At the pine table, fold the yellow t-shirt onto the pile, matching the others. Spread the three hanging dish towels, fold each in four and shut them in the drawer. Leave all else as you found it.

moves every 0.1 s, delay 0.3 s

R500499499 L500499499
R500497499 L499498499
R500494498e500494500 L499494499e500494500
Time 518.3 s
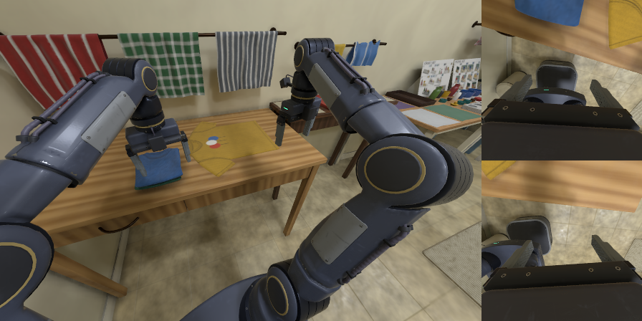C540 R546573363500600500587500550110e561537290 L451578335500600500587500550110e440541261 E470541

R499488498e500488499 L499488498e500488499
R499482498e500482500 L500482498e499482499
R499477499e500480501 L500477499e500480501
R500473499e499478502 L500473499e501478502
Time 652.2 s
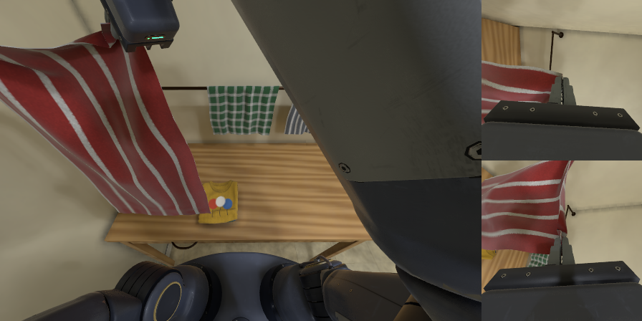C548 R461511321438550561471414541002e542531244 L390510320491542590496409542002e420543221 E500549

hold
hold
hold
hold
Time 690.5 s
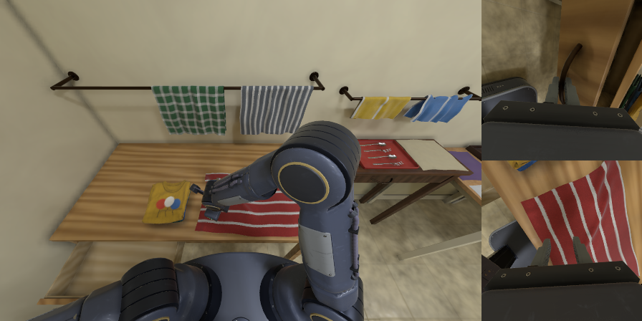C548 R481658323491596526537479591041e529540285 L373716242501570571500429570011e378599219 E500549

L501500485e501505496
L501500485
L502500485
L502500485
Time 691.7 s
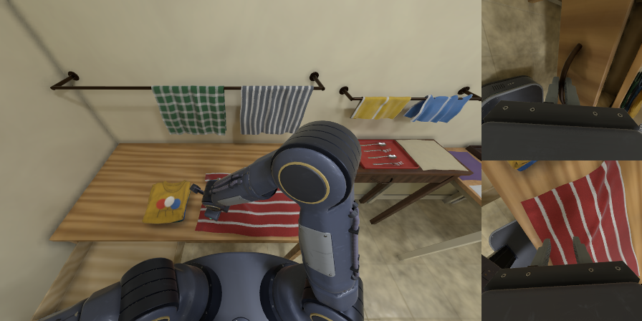C548 R481658323491596526537479591041e529540285 L373716226500571571500429571011e378604217 E500549

hold
hold
L502500499500500500510
L502500499500500500503
L502500499500500500514
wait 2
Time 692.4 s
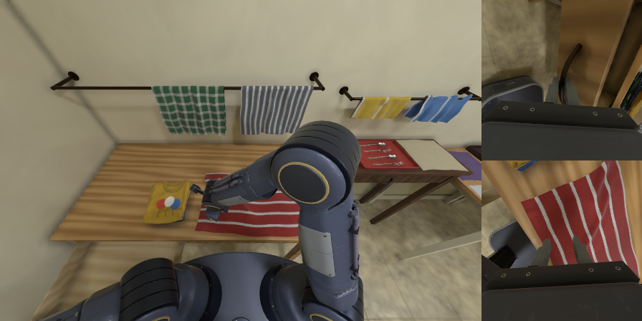C548 R481658323491596526537479591041e529540285 L373716225500570571500429570011e378604217 E500549

hold
hold
hold
L501498499500500500504
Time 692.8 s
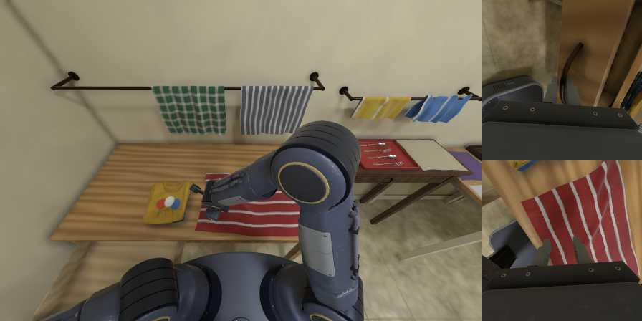C548 R481658323491596526537479591041e529540285 L373716225500570571499429570016e378604217 E500549

L501493492
L501486484e501494500
L501476479499501501500e501487502
R501500500499501500500 L500467481498502502503e500480507
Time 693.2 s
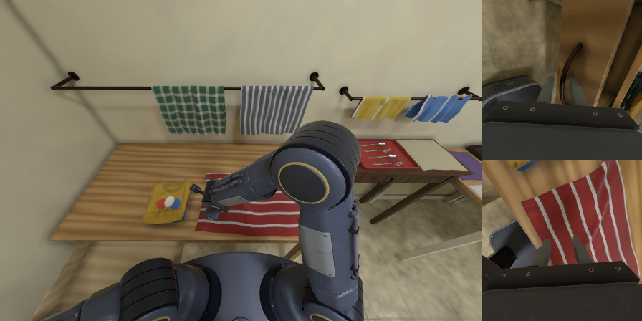C548 R481658323491596526537479591041e529540285 L373716224500570571499429570029e379604217 E500549

R503500500498503500500 L501463492497504502500
R504500500497505501500 L502463506496505503500
R506500499496506501500 L504462518496506503500
R508501499496506501500 L506461524496507503500
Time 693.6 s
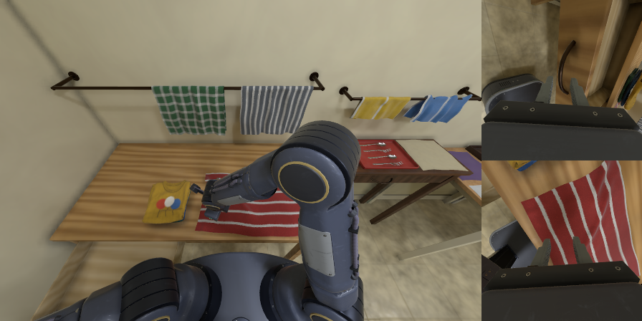C548 R481658323492596525537480590041e529540286 L374705217500572569502431572032e379599218 E500549

R510502498496505501500 L507461528496507503500
R511502498496505501500 L507462531495507504503
R511501499496506501500 L507465532495506504500
R510501498496506500500 L508466533495507503500
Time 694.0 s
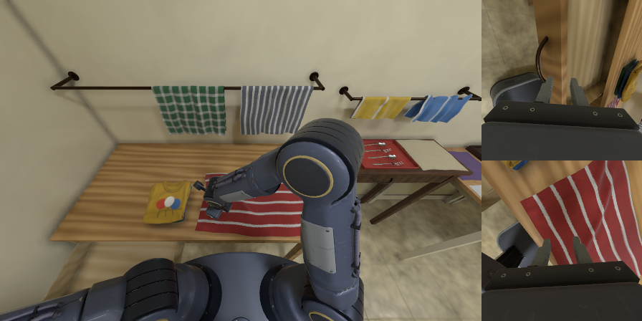C548 R483658323492597521544484588041e531540287 L375692223503576565510435575032e380582227 E500549

R510501498495506500500 L509471532496508503500
R509501498495506500500 L509475531496509504500
R509501498496507500500 L510477531496510504500
R510501497496508499500 L512478532497511504500
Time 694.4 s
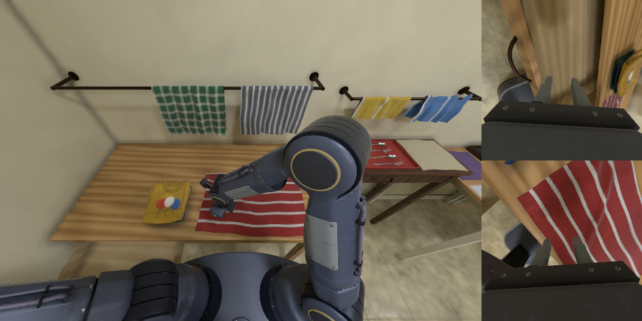C548 R487659322493599516552490585041e534540289 L378676237505581558522442579035e388563240 E500549

R510502498495508499500 L514478533497512504500
R510502498495508499503 L515479534496513504503
R510502497495508499500 L517479536496513504500
R511501497495508499500 L519480537497513505500
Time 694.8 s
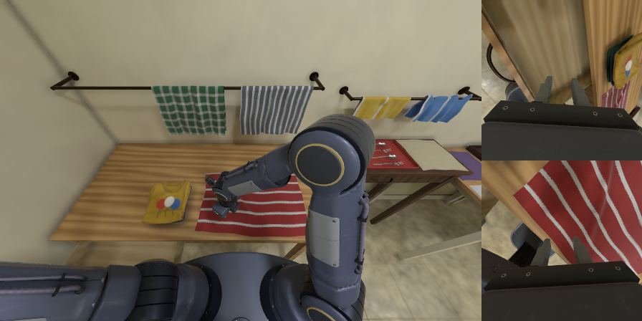C548 R491659321495599510561495579041e536540291 L382667251508584553536448577035e399550249 E500549

R511501497495508499500 L520481537497512505500
R510501497495508499500 L520482537496512504500
R510502497495508499500 L521483538496512504500
R510502497495508499500 L522485537497512504500
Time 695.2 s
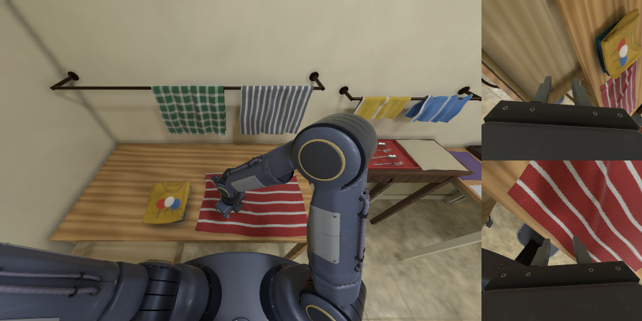C548 R494660320497600504568499573041e538541293 L388659264511588547551454573038e414539254 E500549

R510502497496508499500 L523486537497512504500
R509502497496508499500 L524487537496512505503
R510502497495508499500 L525489537496513505500
R509502497495508499500 L524492535497512504500
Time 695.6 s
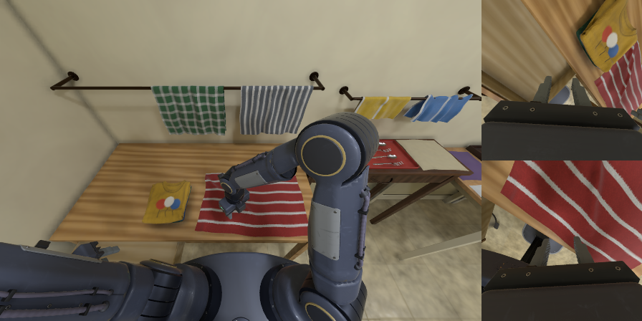C548 R498661319499600496577504564044e540542295 L397652281513591539567463564038e429533252 E500549

R508502496495507499500 L524495534497512504500
R508502496495507499500 L524496533497512504500
R508502497496507499500 L525497533498510503500
R507503497497506498500 L525499532499507502500
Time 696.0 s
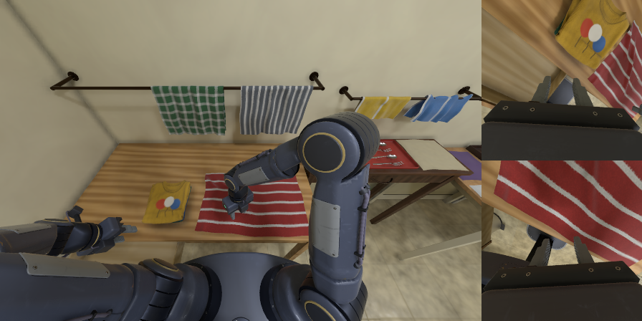C548 R501662319499600490583506555044e541542297 L405649295513594532579470554041e436531248 E500549

R507503496498506498500 L527500533499506502500
R507503497498505499500 L527500533499506502500
R507502497498505499500 L528500532499506501500
R507502496497505499500 L530501532498506501500
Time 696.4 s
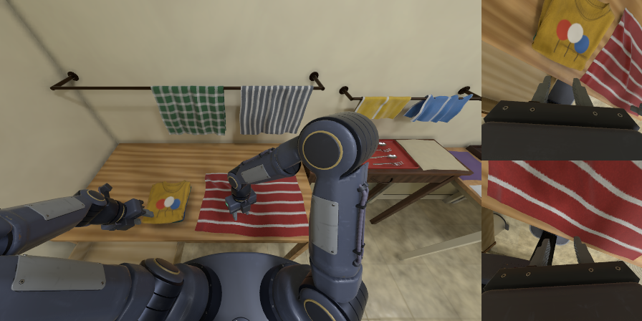C548 R504664317501599484589507546044e542543298 L416648310513596526588477542041e432532249 E500549

R506502496497506499500 L531501533498507501500
R506503497497506499500 L531501532499507502500
R507503497498505498500 L532501531499506502500
R507503496498505498500 L532502530499506502503e481516536
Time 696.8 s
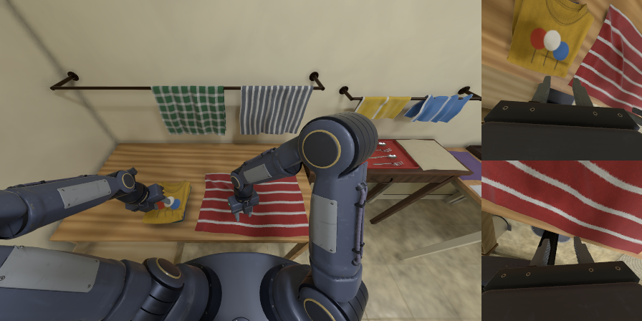C548 R507665316501598480592507539044e543544299 L428648324513597522592480535041e422535255 E500549

R506503496497505499500 L533502530499506501500
R505503496497506499500 L534503531499506501500
R505503497498505499500 L534503531498506502500
R506504497498505499500 L534503529498507502500
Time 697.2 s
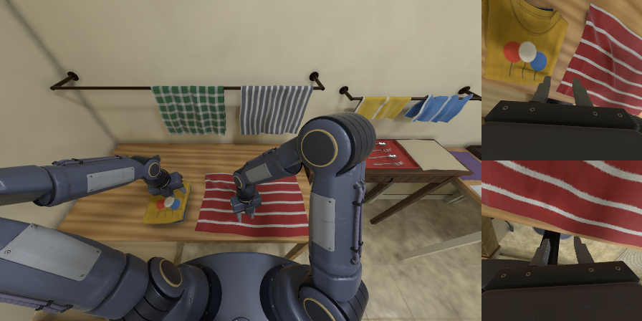C548 R509666315501597477595506531044e543545300 L440649337512597519595483526041e413541268 E500549

R506504497497506499500 L534503528499507502500
R505504497497506499500 L534504527499506502500
R505503497498505498500 L534504526499506502500
R505504497498505498500 L534504525499507502500
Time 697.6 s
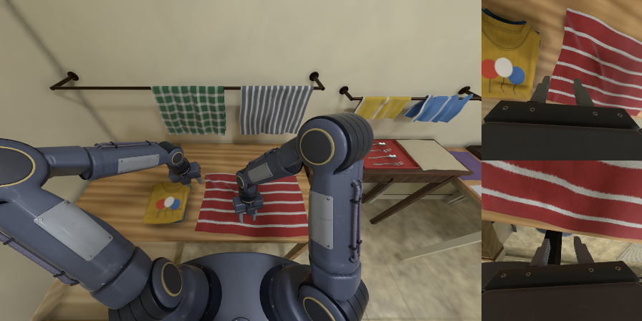C548 R511668314501596473597506523044e543546302 L454651350512598515597486517044e412548285 E500549

R504504497497505499500 L535504524499507501500
R504505497497506499500 L534504523499507501500
R504505497497505499500 L534505522499506502500e521521532
R504505497498505499500 L534506521498505502500
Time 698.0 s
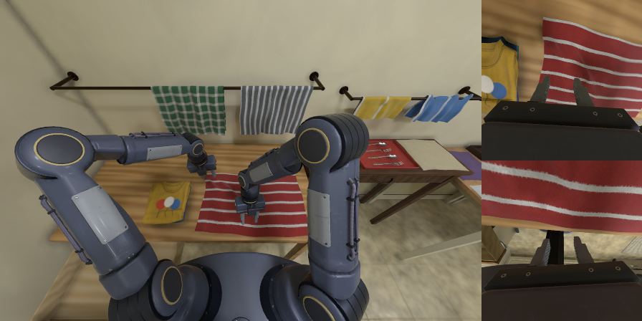C548 R513670313501595469599504515044e543547303 L468653361510599512599489508044e417555301 E500549

R503505498499504499500 L536507521498503502500
R503505498499503499500 L537509521498502502500
R504505498499502499500 L539513521499501502500
R504505498499502499500 L539516521499500502500
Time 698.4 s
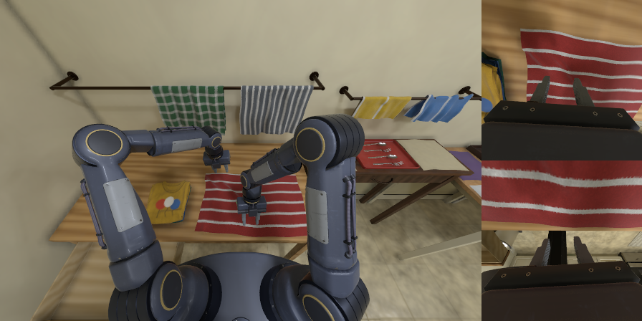C548 R514671313500594466600503509044e543549306 L480655370509599508600491501044e426563314 E500549

R503506497499502499500 L539519520498500503500
R503507498499502499500 L537521518498500503500
R503508498499502499500 L535525516498500502500
R502509498499502499500 L532526513499500502500
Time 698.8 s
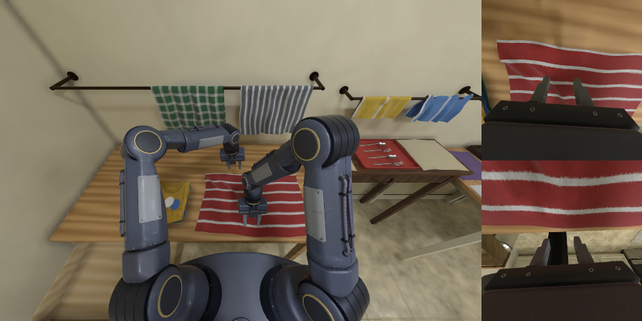C548 R515674312500593464600502505044e542550307 L497661380505600505600495500044e440572325 E500549

R501511498499502499500 L528527509499500502500
R500512499500502500500 L522528505499500502500e528533508
R500515499500502500500 L516530502499500501500
R500518499 L511529500
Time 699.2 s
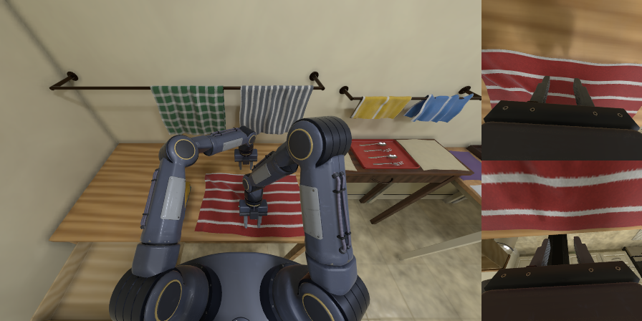C548 R516677311500593463600501502044e541552309 L510671386502600501600498500044e457585332 E500549

R500516499 L506523500
R499512499 L503517499
R499506499 L501509499
hold
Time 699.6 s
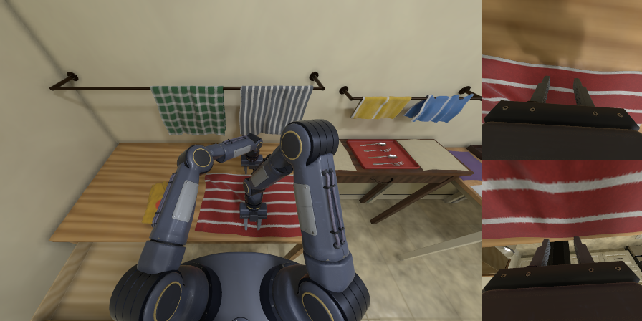C548 R516685311500593462600500500044e539557314 L518684388500600500600500500044e467597334 E500549

hold
hold
hold
hold
R499500500 L499499499
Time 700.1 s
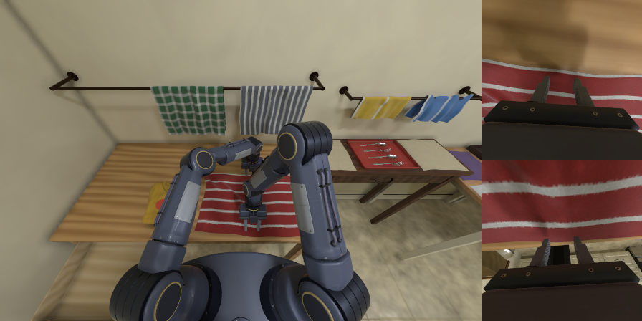C548 R516687311500593463600500500044e538560316 L518688388500600500600500500044e468600334 E500549

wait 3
R500501498 L500501499
R500502498 L499502498
R500504498 L499504498
R500505498 L499505499
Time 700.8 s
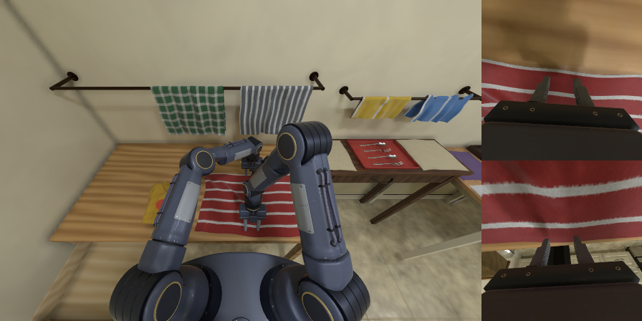C548 R516687312500593463600500500044e538560316 L518688388500600500600500500044e468600335 E500549

R500506498 L500507499
R500506498 L500507499
R500506499 L500506499
R500505499 L499505498
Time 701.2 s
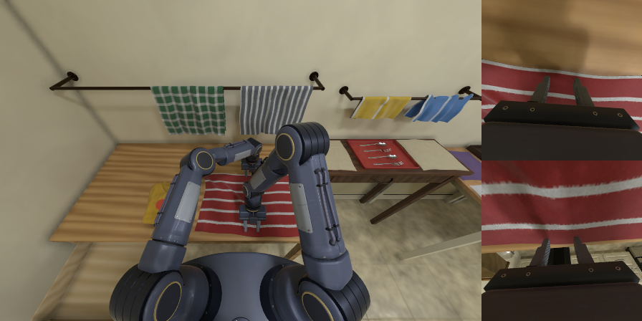C548 R516689311500593463600500500044e537561317 L518690388500600500600500500044e468601335 E500549

R500504498 L499504498
R500503498 L500502499
L500502499
hold
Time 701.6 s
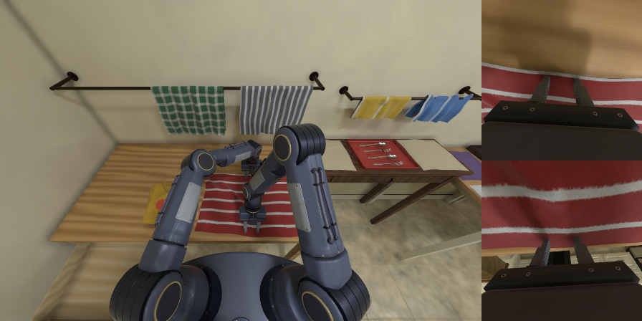C548 R516692311500593463600500500044e536563318 L518693387500600500600500500044e468602335 E500549

R500502498500500500493 L500502499500500500493
hold
hold
R500502498500500500504 L500502499500500500504
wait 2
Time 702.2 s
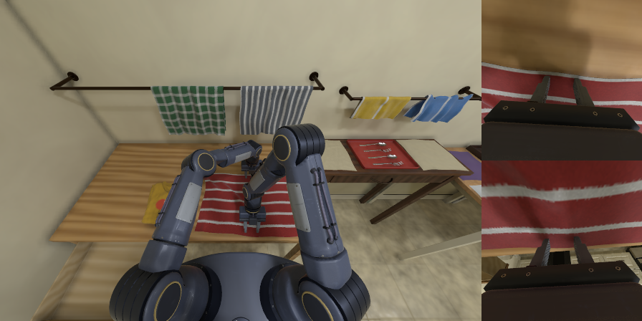C548 R516692311500593463600500500044e536563318 L518693388500600500600500500044e468603335 E500549

R500502498500500500493 L499502498500500500494
hold
hold
hold
hold
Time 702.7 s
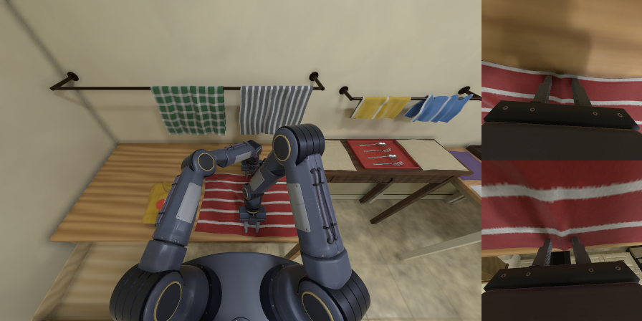C548 R516692311500593463600500500038e536563318 L518693388500600500600500500037e468603335 E500549

L500502499
R500502499500500500493 L500502499499500500493
hold
L500502498500500500500
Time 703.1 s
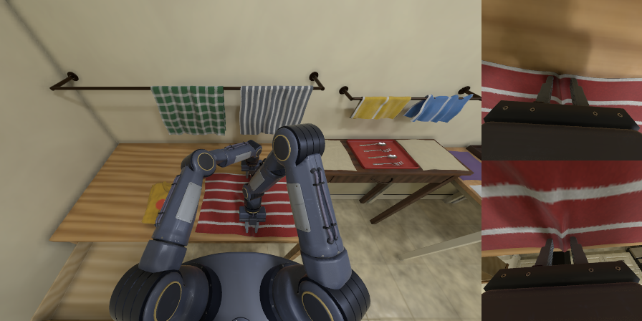C548 R516692311500593463600500500031e536563318 L518693388500600501600500500031e468602335 E500549

hold
hold
hold
R500502499500500500493 L500502498500500500493
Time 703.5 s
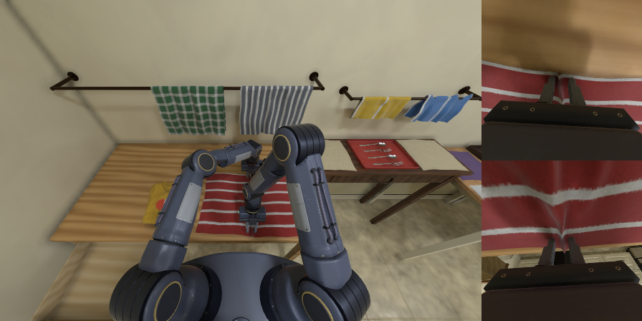C548 R516692311500593463600500500025e536563318 L518693388500600500600500500024e469603335 E500549

hold
hold
R500502499500500500504 L500502498499500500504
hold
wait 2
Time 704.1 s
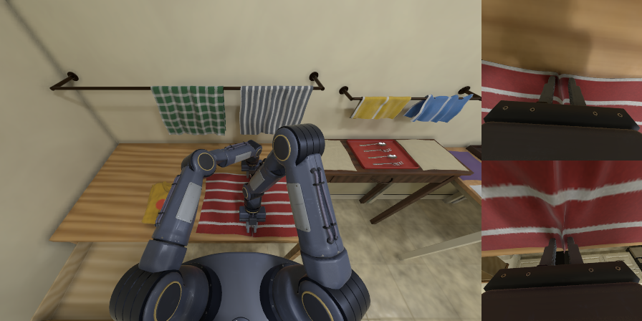C548 R516692311500593463600500500021e536563318 L518693388500600501600500500024e468602335 E500549

hold
hold
hold
R500502499500500500493 L499502498500500500493
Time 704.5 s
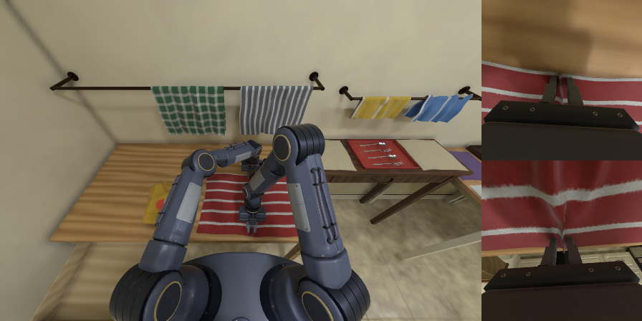C548 R516692311500593462600500500018e536563318 L518693388500600500600500500019e469603335 E500549

hold
L499502499500500500493
R500502499500500500504 L500502499
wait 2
R500502498501500500495 L500502499500501500496
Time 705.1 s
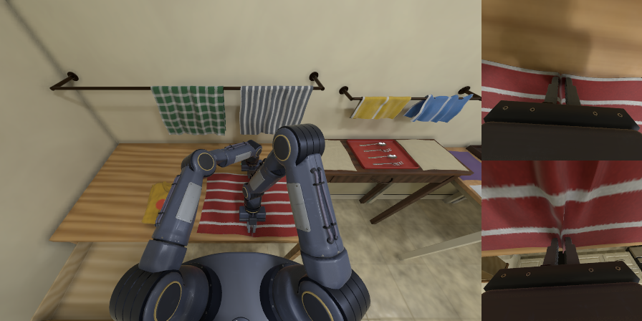C548 R516692311500593462600500500012e536563318 L518693388500600500600500500012e468602335 E500549

hold
L500502498500500500500
hold
R500502499
R500502499500500500503
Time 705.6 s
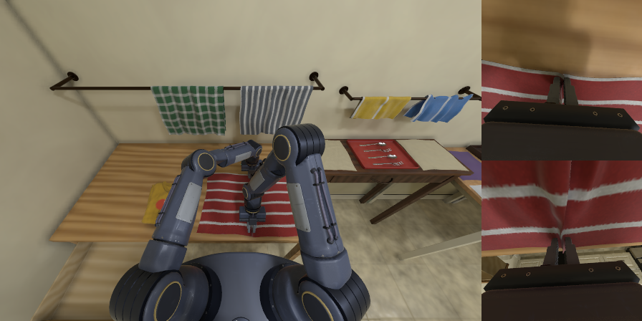C548 R516692311500593463600500500013e536563318 L518693388500600500600500500007e468603335 E500549

R500502499500500500495 L500502498500500500495
hold
hold
hold
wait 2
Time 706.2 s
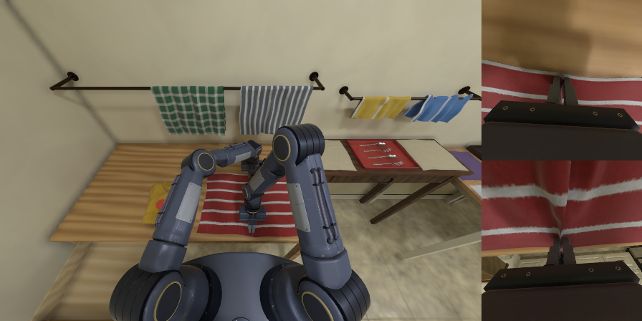C548 R516692311500593463600500500005e536563318 L518693388500600501600500500007e468602335 E500549

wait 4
R500497499 L500497499
R500492499500500499500 L500492499499500499500
R501485498 L501484499
R501479498500500498500 L500478498500500498500
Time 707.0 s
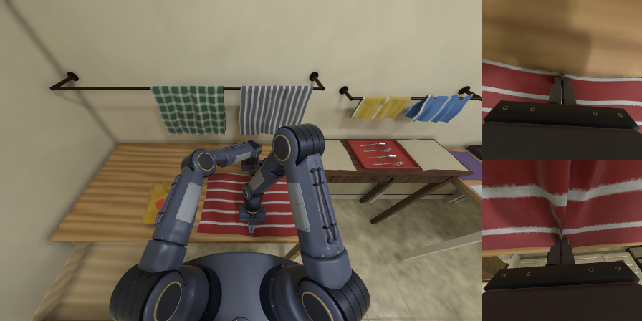C548 R516692311500593463600500500002e536563318 L518693388500600501600500500002e468602335 E500549

R501475499500500498500 L502474498
R502474500500500497500 L501474500500500498500
R503474500500500497500 L503473500500500497500e494490499
R503474499500500497500 L502474499500500497500e493490499
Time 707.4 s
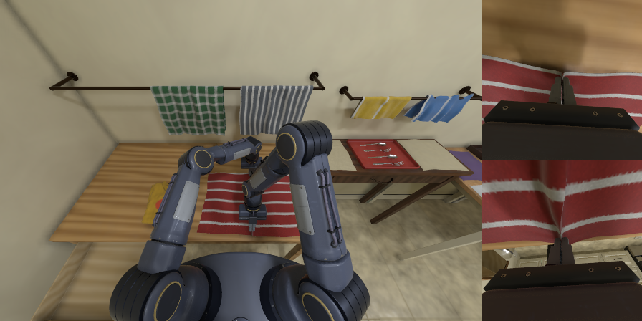C548 R516685311501593463600498500002e537559315 L518686387502600500600498500002e467599334 E500549

R503474499 L503474499500500498500e495491498
R504474499500500497500 L503474500500500498500e498491498
R505474500499499496500 L504474500500500497500
R505474500499499495500 L505474500500500496500
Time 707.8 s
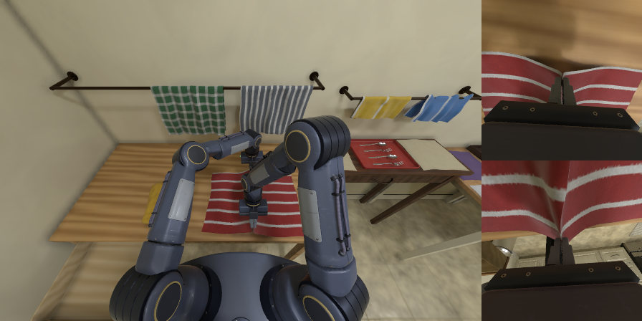C548 R517674311505593463600495499002e539551307 L519675388506600500600494500002e464593334 E500549

R506475501500500495500 L506474500500500495500
R507475500500500495500 L507474501500500495500
R509475500500500495500 L508474501500500495500
R510476501500500496500 L509475500500500496500
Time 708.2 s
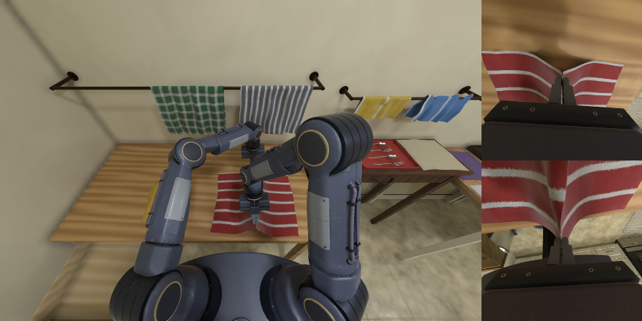C548 R519664311510592462599490500002e541545300 L521665388510599500599490500002e463588333 E500549

R510475501500500496500 L509475501500500495500
R510476501500500495500 L509475502500500495500
R511476501500500495500 L509476501500500495500
R511476501500500495500 L510475501500500496500
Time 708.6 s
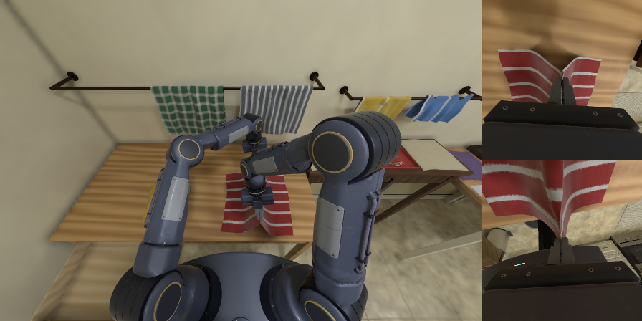C548 R523653312515592463599484500002e545540294 L524654389517599500599483500002e462585331 E500549

R511476500500500495500 L510476500500500495500
R511476500500500495500 L510475500500500495500
R511476500500500494500 L510475501501500495500
R511476501500500494500 L511476501500500495500
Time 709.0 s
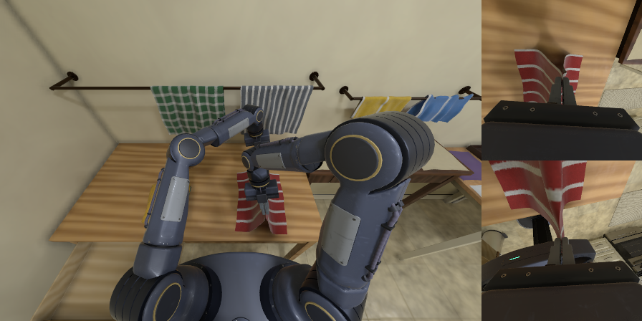C548 R527644313521590463597477500002e548537288 L528644390523597500597477500002e463582330 E500549

R511476501499500495500 L511477501500500495500
R512476501499500495500 L511477501500500494500
R511479500500500495500 L510479500500500495500
R510482500500500495500 L509481501500500496500
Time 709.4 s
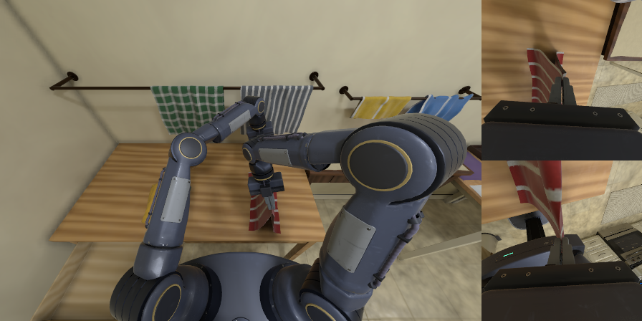C548 R531635313527589463596471500002e551535284 L532636390529596500596471500002e465581329 E500549

R508486500500500496500 L507486500500500497500
R505490500 L505490500
R502495499 L502494499501500499500
R501498499500500499500
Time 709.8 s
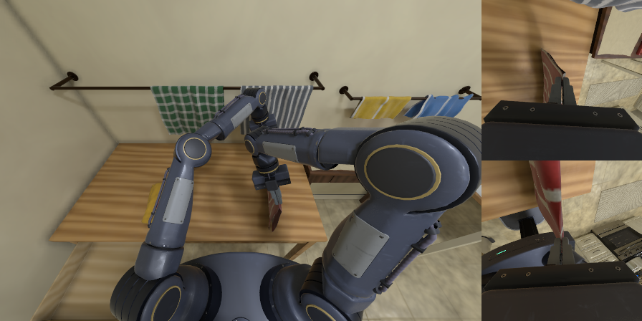C548 R537625314533587462593464500002e554534280 L537626392536593500593464500002e469580329 E500549

L499499499500500499500
hold
hold
hold
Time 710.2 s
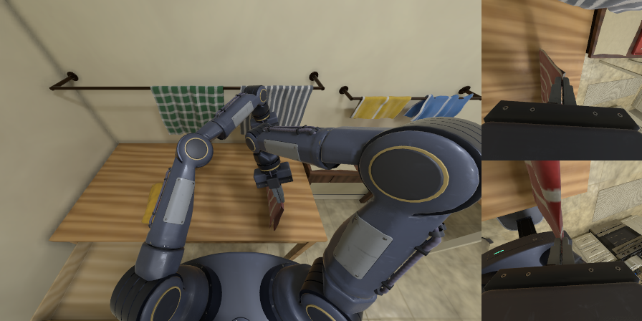C548 R538624314534586462593463500002e554533280 L538624392537593500593463500002e470580328 E500549

hold
hold
hold
hold
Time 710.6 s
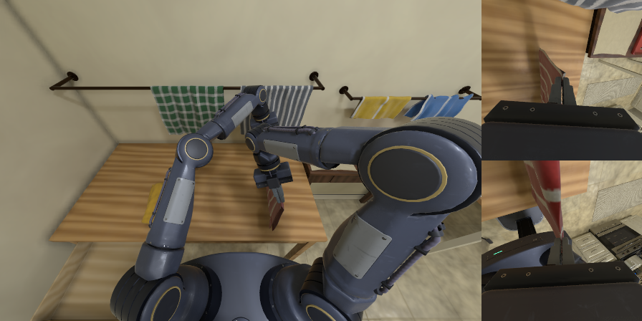C548 R538624314535586462593463500002e554534280 L538625392538593500593462500002e470580328 E500549

hold
hold
hold
hold
